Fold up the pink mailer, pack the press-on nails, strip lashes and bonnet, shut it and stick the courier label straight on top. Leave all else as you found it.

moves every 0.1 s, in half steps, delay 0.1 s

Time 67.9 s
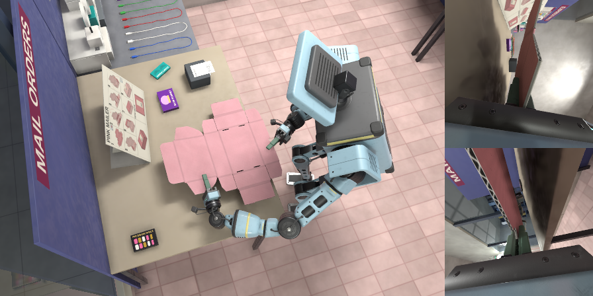C565 R562905435432502426503600501003e641916539 L486899399470500595522403507003e577883339

R496532499509500467500e454498511 L523488511487502543500
R491532497513500457500e434496509 L526490510487502543500
R487524496516500444500e415498494 L527492512487502540500
R486514495520500434500e392498475 L529494513490502534500
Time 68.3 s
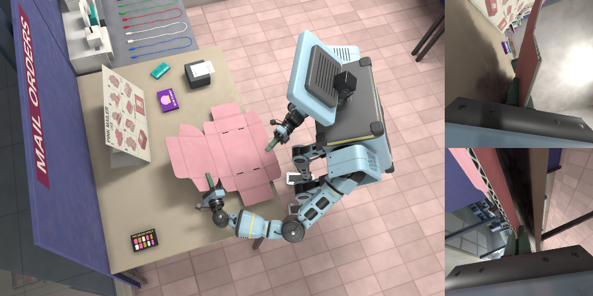C565 R562911436436526427529595508003e633915542 L489897400470500595551416517003e581884336

R483504492523500428500e368492456 L527496512492502529500e519504485
R480498489526500423500e361486435 L523496508495502523500
R477492489527500416500e364476414 L519496506496502516500
R476488488527500410500e373466401 L513498507497502509500
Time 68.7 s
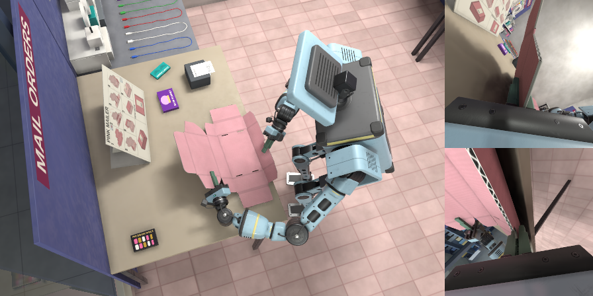C565 R558912435462567436574564523003e607913535 L494896402470500595567429522003e585885333

R474488490527500410500e391456403 L510498504499502504500
R474494490525500414500e407448418 L507498504500502503500
R476498488524500421500e409434448 L506498503
R480502489522500427500e415426470 L504498504
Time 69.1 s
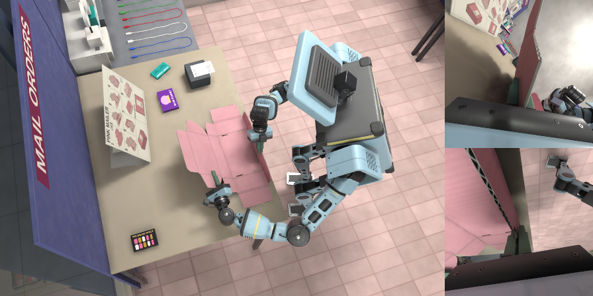C565 R552910433514587452595502530003e583904516 L495895402470500595570432522003e586885332

R481506491520500434500e430428476 L504498504501502501500
R483506492519498438500e442432468
R483506492518498443500e454434465 L503496503
R486508492515500449500e464444453 L503496503500500503500
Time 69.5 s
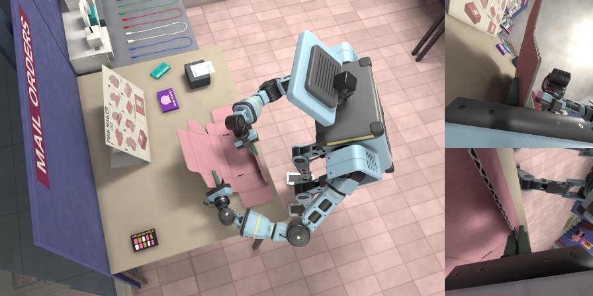C565 R548912431555576465584452527003e567889509 L495895402470500595570433522003e586885332

R487506493513500457500e480458446 L504496504
R493504496508500474500 L507496504499500504500
R500498497501500496500 L512492505497500509500
R507494501494500521500 L522486509495500517500
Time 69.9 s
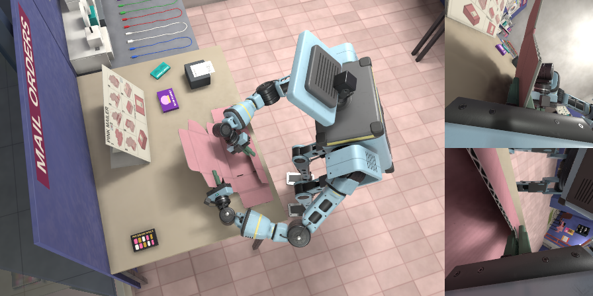C565 R546913431572563470569431522003e562880500 L496894402470500595572435523003e587885331

R511490502487500540500 L530480512494500524500
R513488504483500550500 L536478514492502529500
R516490504482500557500 L543480516493502531500
R517492505480500563500 L550480517490502534500
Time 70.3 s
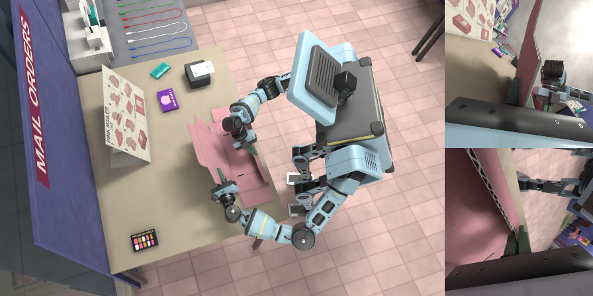C565 R548911431551578464586456526003e564884510 L502890404470500595583451526003e591885328

R520494505478500564500 L556482519488502536500
R519498506481500562500 L564486522489502541500
R517500505483500553500e527518556 L573494524487502546500
R511500502487500543500 L573502524487502543500
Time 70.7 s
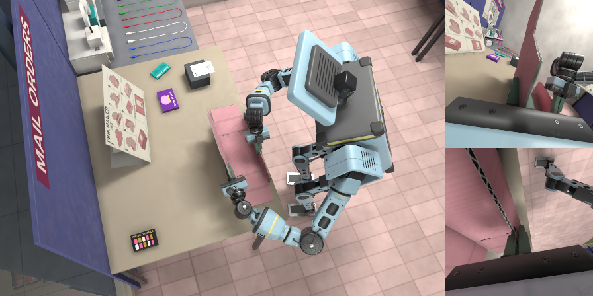C565 R553910433514586452595501530003e570890525 L514886408470500595594481530003e599886324

R507502501491500530500 L570510522490502537500
R503500500495500517500 L563518520491502530500
L557522518494502524500
L546524515496502516500
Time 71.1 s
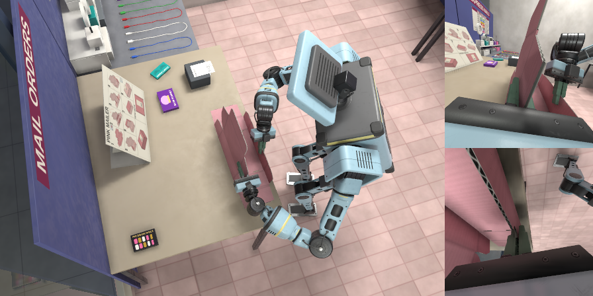C565 R555910433500585447593519530003e573892531 L527888412469500595595511530004e610889321

L533524512499502507500
R496500499500502500500 L517518508499502501500
R493500499501500496500 L506512503
R493500499501500493500 L496504499503502494500
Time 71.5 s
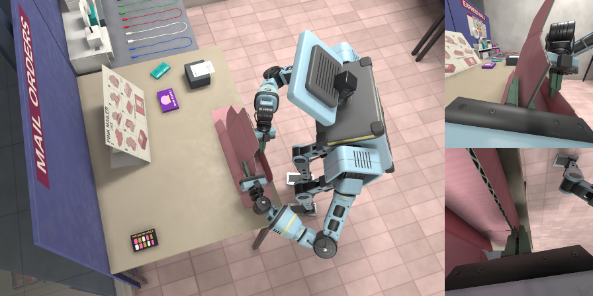C565 R555910433500585447594518530003e573892531 L533890414470500595593520529005e615891321

R493500499501502493500 L487498496504502490500
R494500497501502493500 L474492492504502487500
R494500497501502493500 L461486489507500484500
R494500497501500493500 L446484485506500481500
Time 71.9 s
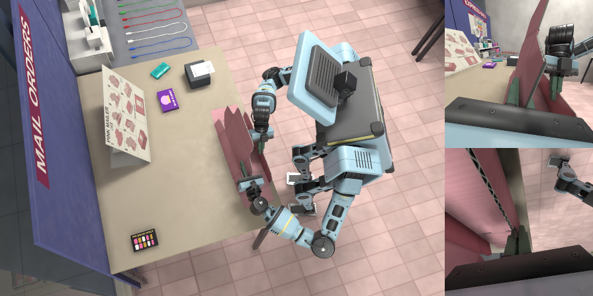C565 R554910433506586449595511530003e572891529 L528889412470500595594515530003e612890321

R494500497503500494500 L441486484506502481500
L459490489505502486500
L484496496
R501500501500500500500
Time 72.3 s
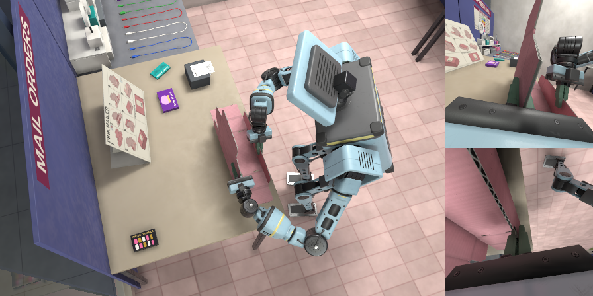C565 R553910433510586450595507530003e571890528 L519886410471500596596504529003e604889323

hold
R500500500500502500517
L500502500
R499498507499500501522 L500504500
